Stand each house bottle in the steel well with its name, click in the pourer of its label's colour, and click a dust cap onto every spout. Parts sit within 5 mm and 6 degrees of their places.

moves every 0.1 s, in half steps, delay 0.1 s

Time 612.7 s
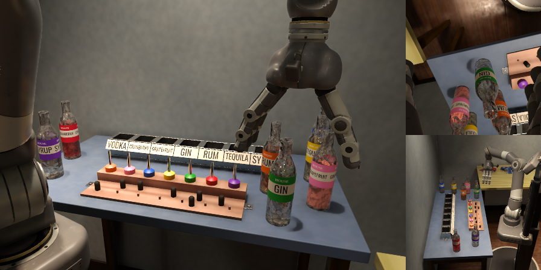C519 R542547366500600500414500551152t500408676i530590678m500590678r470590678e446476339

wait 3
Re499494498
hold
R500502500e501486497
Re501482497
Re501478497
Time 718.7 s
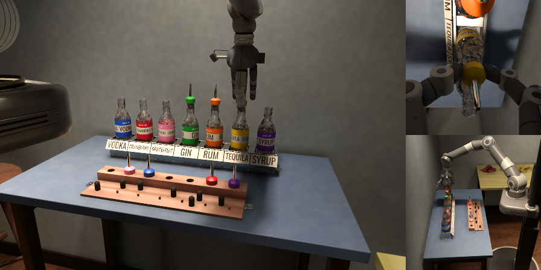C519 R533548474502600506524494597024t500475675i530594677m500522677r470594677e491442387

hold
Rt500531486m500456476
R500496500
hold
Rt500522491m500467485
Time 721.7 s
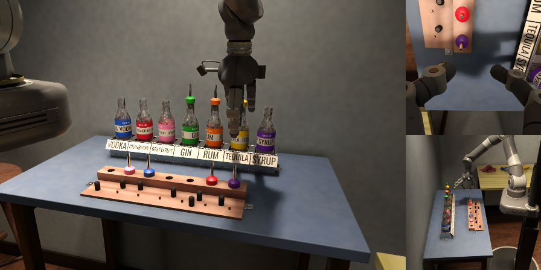C519 R523557425501600504524496597046t500464676i530624657m500534678r470624658e482425356

R500598479
R500596487e542552512
R499590492e540552514
R499574496e529540520
R500554500e521530521
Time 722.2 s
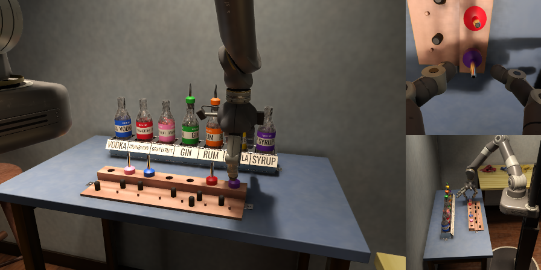C519 R523584420501600504524496597046t500464676i530624657m500534678r470624657e493438360

R500538500e515522514
R500526500e509516510
R500514500e504508505
Re501502502
hold
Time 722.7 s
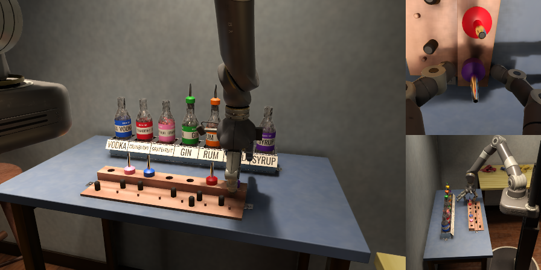C519 R523592420501600504524496597046t500464676i530624657m500534678r470624657e497444363

hold
Rt500504500m500494500
Rt500511500m500487500
Rt500511500
Rt500510500m500494499
Rt500499500m500498499
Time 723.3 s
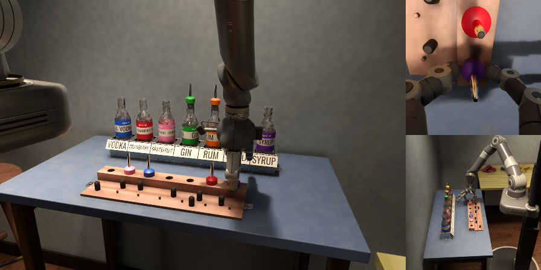C519 R523592421502600504523496597029t500472676i530624657m500525679r470624657e497444363

Rt500503499i500498501m500491497r500499501
Rt500507497i500493506m500483494r500495504
Rt500511496i500493506m500479492r500491507
R499496498i500492506m500480493r500492507
R499482498i500492506m500480493r500492506
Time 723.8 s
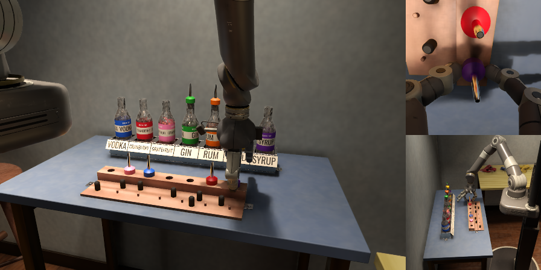C519 R523592421502600504524496597027t500474675i530618662m500525678r470618663e497444363

R499470498i500492506m500479493r500492506
R497478499i500492505m500481493r500492505
R498494501501502502500i500492505r500492505
R501500502i500492505r500492505
Ri500492505r500492504
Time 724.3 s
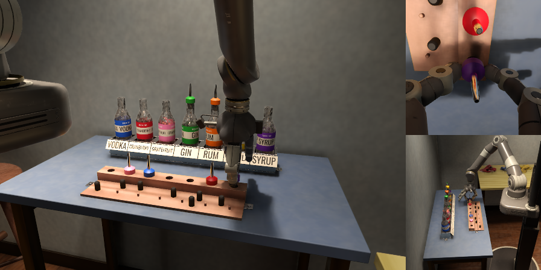C519 R523587421501600504524496597026t500474675i530606671m500523678r470607670e495441362

R500494500
R500478500
R503460501r500495502
R510446505
R521436512
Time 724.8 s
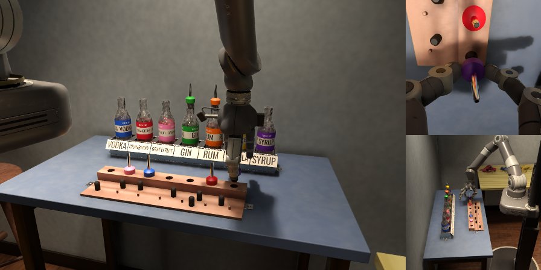C519 R524581421501600504524495597026t500474675i530599675m500523678r470598675e494438360

R532426521
R539418530
R542416533
R543418535500500500500e492490501
R542422541
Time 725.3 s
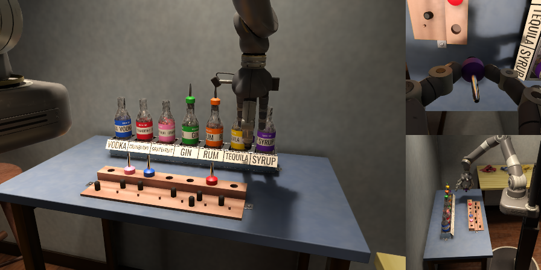C519 R533559428501600505524495597026t500474675i530599675m500523678r470596676e488432359

R541430550
R538446568
R537460583502500499500
R536468587
R537470585
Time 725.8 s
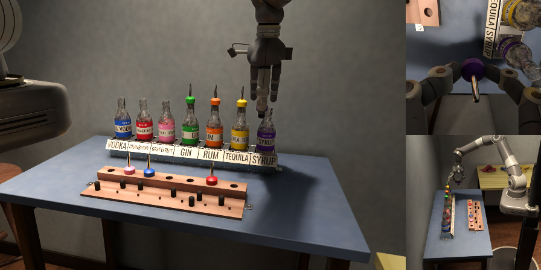C519 R544543446501600505524495597026t500474675i530599675m500523678r470596676e490434367

R537476585e519546565
R534484581
R529494564
R518498545
R509498520
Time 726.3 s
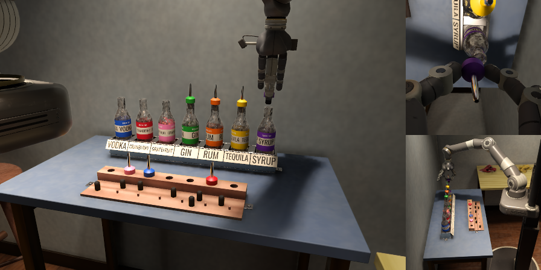C519 R553539466501600505524495597026t500474675i530599675m500523678r470596676e494446385

R504498505
hold
hold
R500512500503500497500t500513496i500500499m500476491r500501500
R499524498t500523491i500502499m500462481r500503499
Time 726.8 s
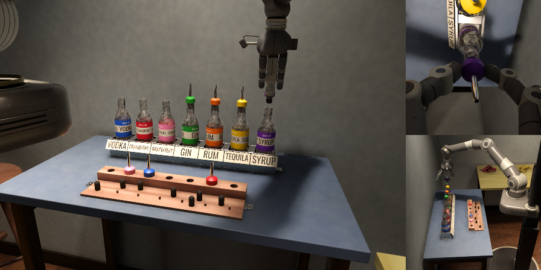C519 R554539468502600506524494597026t500474675i530599675m500523678r470596676e494448388

R499530498t500530487i500500499m500453473r500502499
R500534500i500497501m500453473r500499500
R499536503t500531486i500497501r500498501
R500534500502500499500i500497501r500498501
R500532500
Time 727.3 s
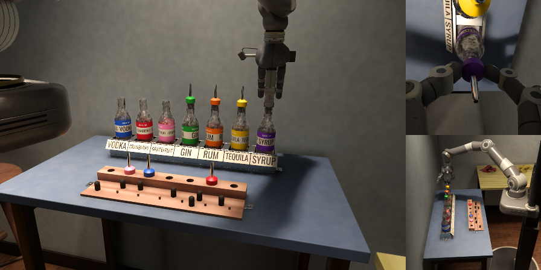C519 R554548468503600507524493597024t500475675i530597675m500522678r470596676e495450388

R500542500
R501542502
R501540502
hold
hold
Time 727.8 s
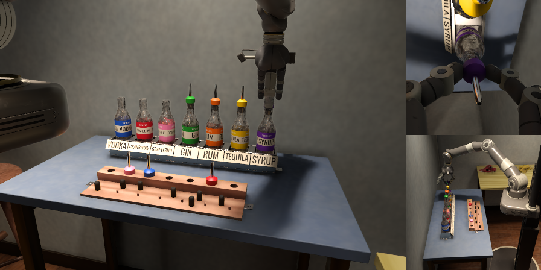C519 R554548468504600508524491597024t500476673i530595676m500523677r470596676e496450387

R501510502e506508498
R501486502
R500482500
hold
hold
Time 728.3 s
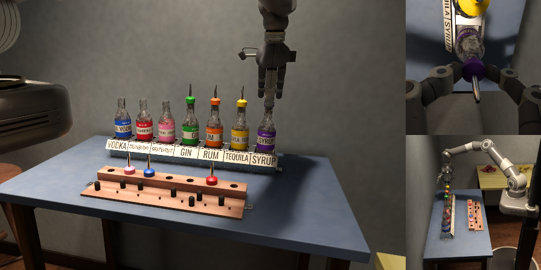C519 R554547468503600507524492597024t500475674i530595676m500523677r470596676e496450387

hold
hold
R500494500
hold
hold
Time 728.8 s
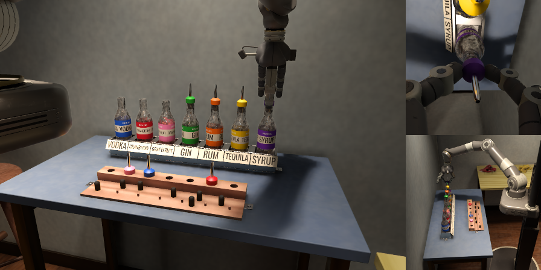C519 R554546468503600507524492597024t500475674i530595676m500523677r470596676e496450387

hold
hold
Rt500529488i500499501m500455476r500499500
R500502500t500514495m500476491
R500508500t500499500i500500499m500499500r500501500
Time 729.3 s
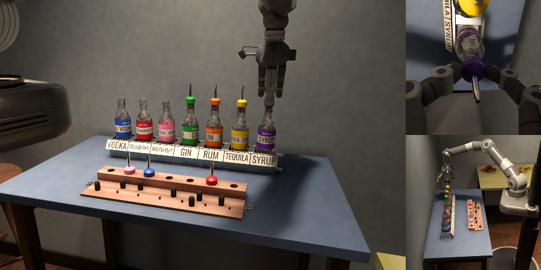C519 R554546468503600507524492597025t500475674i530595676m500523678r470595676e496450387

R499506498t500498500i500500499m500501500r500501500
Rt500498500m500502500
R497496499t500497499i500501500m500503499
R500494500t500493500i500509496m500508499r500509495
R500480500t500491501i500518491m500508500r500517490
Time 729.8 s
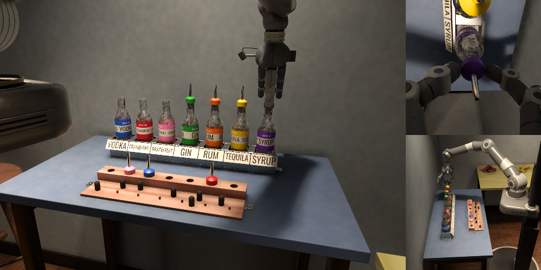C519 R554547468503600508524492597032t500471674i530596675m500526678r470596676e496450387

R497460499t500494501i500522487r500517490
R486438496t500497501i500519487r500516489
R471428488498500501500i500512490r500513491
R451438465i500507494r500510492
R438458442i500504497r500507495e467432437
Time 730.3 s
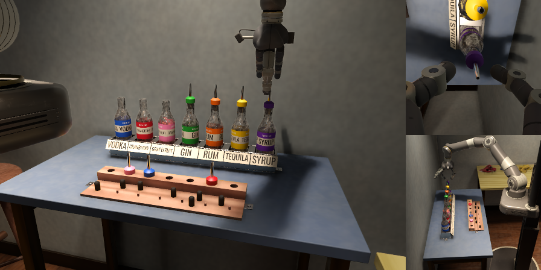C519 R550533466503600507524492597046t500464676i530621660m500533678r470620661e492442385

R433478423499500503500i500503498e466434425
R433494414r500505496e461438429
R434516416497500503500e459448437
R433538423r500502498e467462448
R439560433e479478460
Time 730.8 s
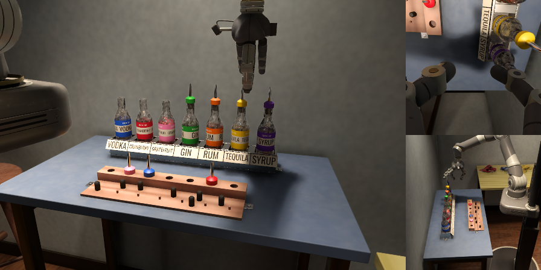C519 R531531445503600506524494597046t500464676i530625657m500534678r470625657e481424366

R446576444e492492473
R452586454e504504486
R456592461e515512495
R458596467498500501500e522520503
R461600470
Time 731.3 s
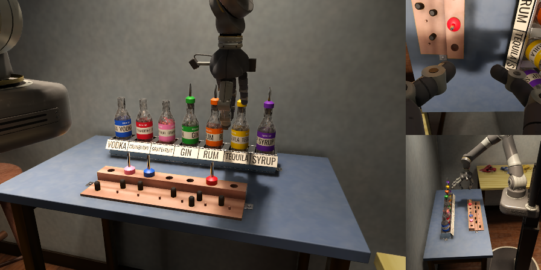C519 R517554431502600505524494597046t500464676i530625657m500534678r470625657e479422359

R464602474
R468600479
R476594483
R484586488
R492572494500500500500e531542530
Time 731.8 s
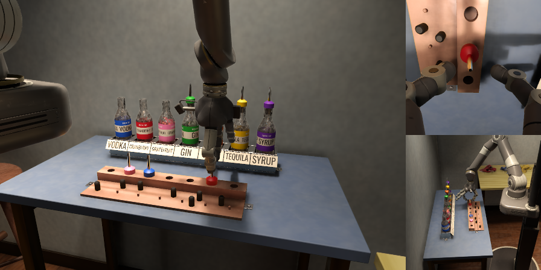C519 R509581425501600505524495597046t500464676i530625657m500534678r470625657e487431366

R497558499
R502532499
R500508500
hold
hold
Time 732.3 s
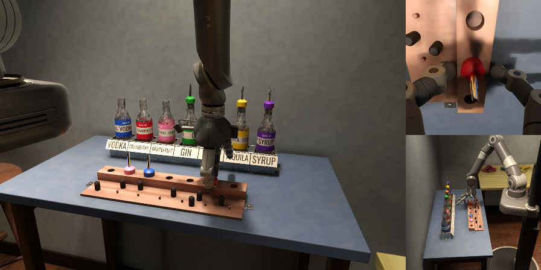C519 R508592424501600505524495597046t500464676i530625657m500534678r470625657e493438371

Rt500504500m500496500
Rt500511500m500488500
Rt500511500m500488500
Rt500501500m500499500
Rt500503499i500498502m500495498r500498502
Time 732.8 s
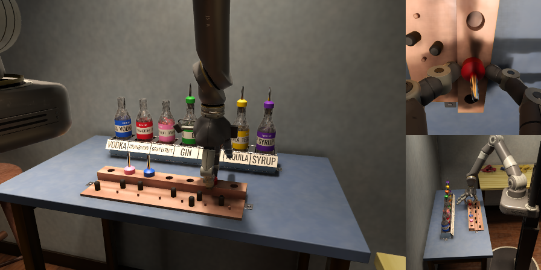C519 R508592424501600505524495597030t500472676i530625657m500525679r470625657e492438372

Rt500507498i500494505m500488496r500493506
R500498500t500513497i500493506m500481494
R500484500t500511497i500493506r500493506
R499470498i500492506m500481493r500492506
R499476498t500510497i500492506r500492506
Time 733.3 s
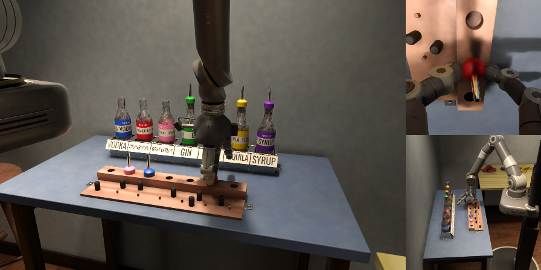C519 R508589424501600505524495597026t500474675i530618663m500524678r470618663e492437371

Ri500492506m500482494r500492506
Ri500492505r500492505
hold
R500496500i500497502r500497502
R500480500i500495502r500496502
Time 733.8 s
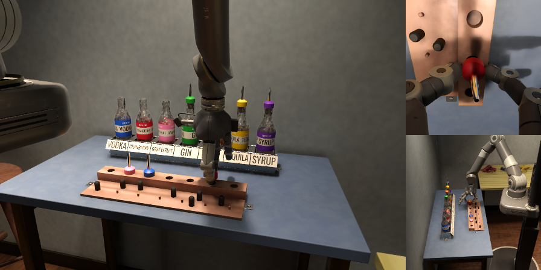C519 R508587424501600505524495597026t500474675i530606671m500524678r470605671e491435370

R499462503
R484454509
R466452517i500495503r500497502
R447448532i500493503r500496502
R433442540e459462509
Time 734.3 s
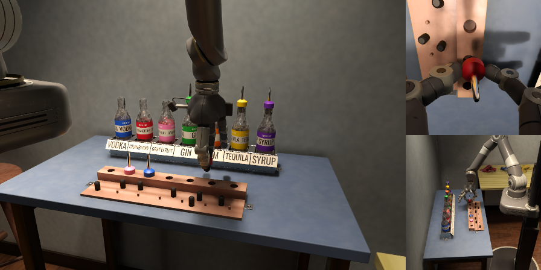C519 R503576427502600505524495597026t500474675i530600674m500524678r470601674e485429368

R426440544i500497501r500499500
R424440545i500499500r500499500
R425440547r500498500
R425440547
R425442549r500497501
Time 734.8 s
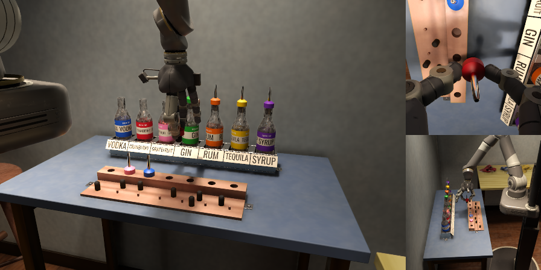C519 R483559440502600505524495597026t500474675i530594676m500524678r470597675e471417372

R427444553e464480511
R438452568
R449462583
R456468592
R458470593503500501500
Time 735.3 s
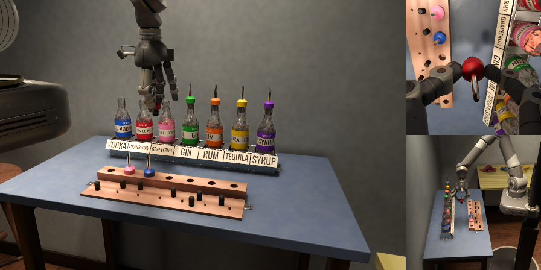C519 R465546458502600504524495597026t500474675i530594676m500524678r470595676e462413378

R459472595
R459476595e507526561
R459482597e506530565
R463488594e498532568
R469494575e495528556
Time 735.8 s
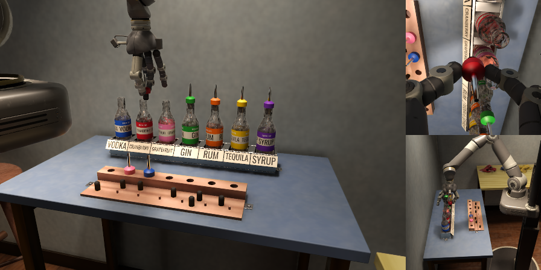C519 R454539485501600505524495597026t500474675i530594676m500524678r470595676e463419395

R479496553e495520537
R491498526e497510518
Re499502503
hold
hold
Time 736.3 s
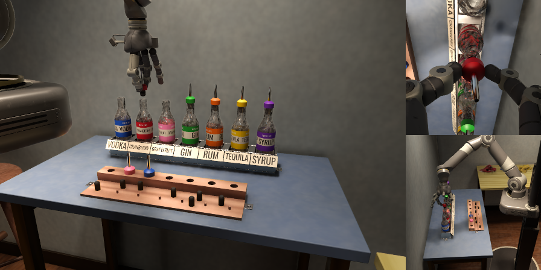C519 R450539495501600505524495597026t500474675i530594676m500524678r470595676e462424404

R498510501502500499500t500514495i500502499m500478491r500502499
R498522501t500524491i500505498m500464483r500504498
R498530501t500531486i500503499m500454475r500503499
R500532500i500501500m500454474r500500501
R500534500i500498501m500453474r500498501
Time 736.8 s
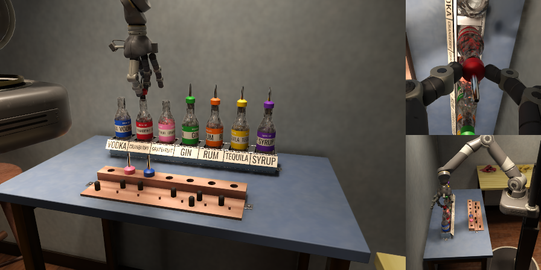C519 R449544495502600506524494597025t500475675i530598675m500523677r470598675e462425406

R500534500r500497501
R500532500i500498501
R502534499
R501534502
R501534502
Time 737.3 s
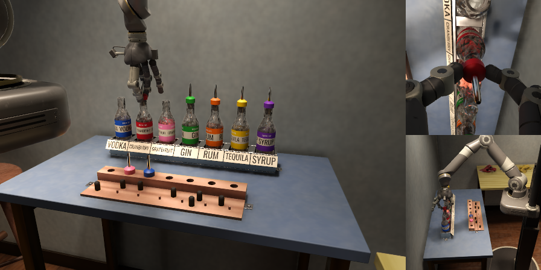C519 R449548495502600507524493597024t500476674i530595676m500524677r470595676e463427408

hold
hold
R501508502e508506499
R501486502
R500484500
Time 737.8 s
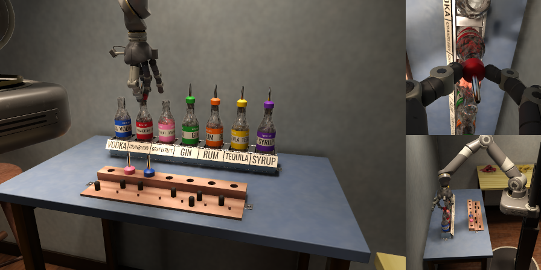C519 R450548495502600506524493597024t500475674i530595676m500523677r470595676e463427408

hold
hold
R501494502
hold
hold
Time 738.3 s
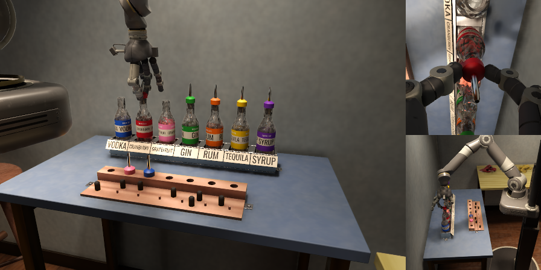C519 R450546495502600506524494597025t500475675i530595676m500523677r470595676e463427407

hold
hold
hold
R499504498t500528488m500458478
R499510498t500513496m500479493
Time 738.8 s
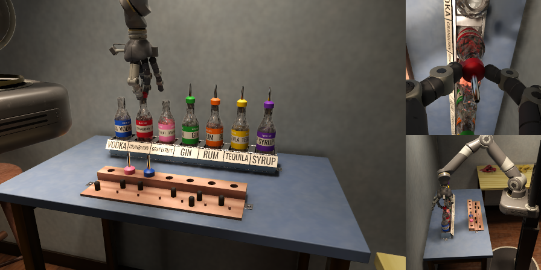C519 R449546495502600506524494597025t500475675i530595676m500523677r470595676e463426407

Rt500499500m500500501
Rt500498500m500501500
Rt500497500m500502500
R500496500t500497500m500503499
R500482500
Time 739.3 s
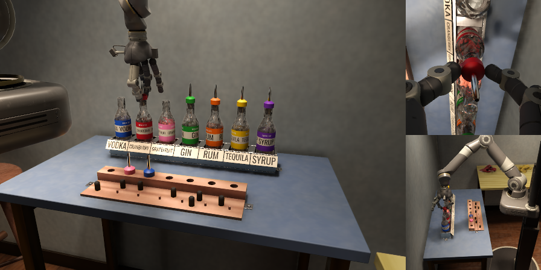C519 R449547495502600506524494597031t500471675i530595676m500526678r470595676e463427407

R502466499t500498499
R508460493
R519462486t500499500i500513493m500502500r500513493
R531468467t500499501i500517491r500517491
R539478446498500501500t500498501i500517490m500502500r500517490
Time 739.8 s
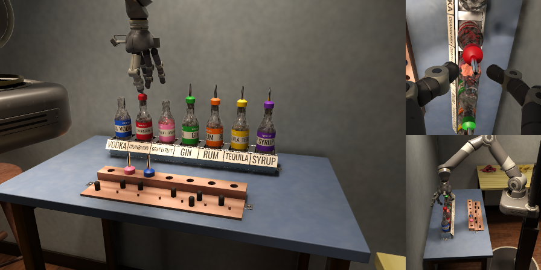C519 R452538493502600507524493597036t500469675i530601673m500528677r470601673e462423403

R538498423i500516489r500515490e508474441
R530518411i500513490r500513490
R516530405498500501500i500510492r500510492
R501534405i500506495r500507495
R488540409
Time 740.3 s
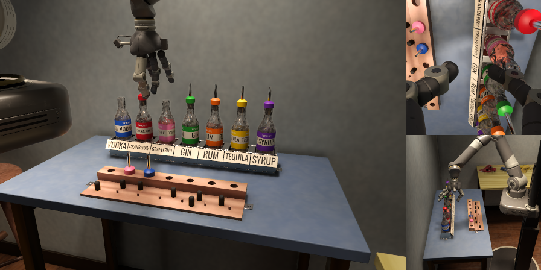C519 R460541470502600506524494597039t500468675i530622659m500530678r470622659e462415387

R481546414498500501500
R473558422e496494487
R470568432
R472578444498500501500
R473584454m500501501
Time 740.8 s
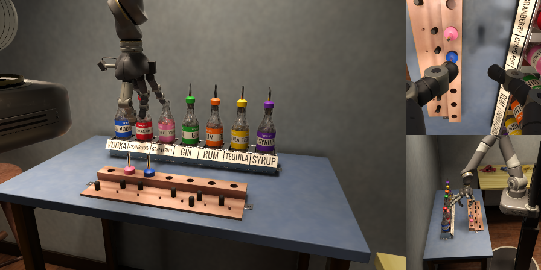C519 R453557448501600505524494597039t500468675i530624657m500530678r470625657e459412381

R476590464
R481592473
R488588483e503542583
R493580492e498544580
R496568495e488540573
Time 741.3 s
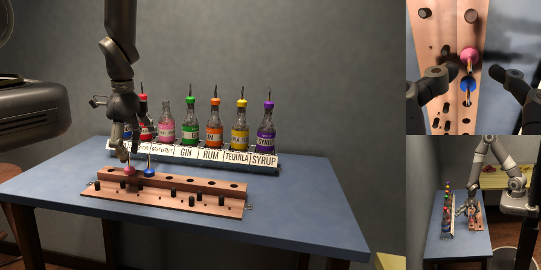C519 R448582440501600505524495597040t500468675i530624657m500531678r470625657e461420399

R499556498e480534563
R500530500e485518538
R500508500e493504513
R502498499e496500501
Re497500499
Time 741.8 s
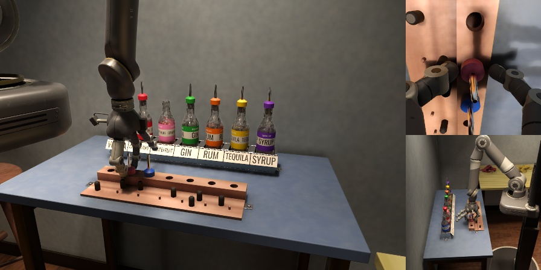C519 R448592440501600505524495597040t500468675i530624657m500531678r470625657e459428412

hold
Rt500503501m500495500
Rt500510501m500494500
Rt500509500
Rt500505500m500494500
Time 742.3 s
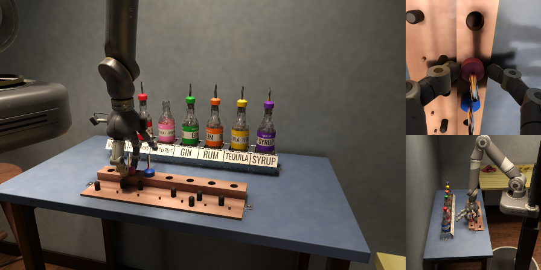C519 R448592440501600505524495597031t500472676i530624657m500527678r470625657e459427412

R500500500t500502499m500496499
Rt500506498i500496503m500489497r500496503
Rt500511496i500493506m500484494r500493506
Rt500512496i500493506m500481493r500493506
R500498500t500512496i500492506m500480493r500492506
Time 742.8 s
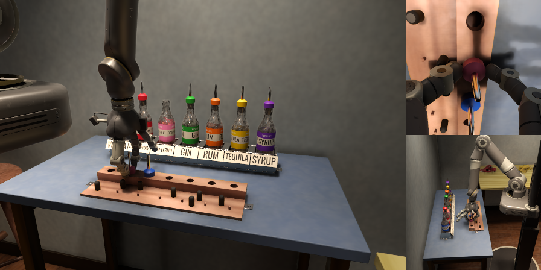C519 R448592440501600505524495597027t500475676i530620661m500525679r470620661e458427412

R500484500i500492506r500492506
R500472500i500492506r500492506
R499478498500500500500i500492505m500481493r500492505
R500492500i500492505r500492505
Ri500492505r500492505
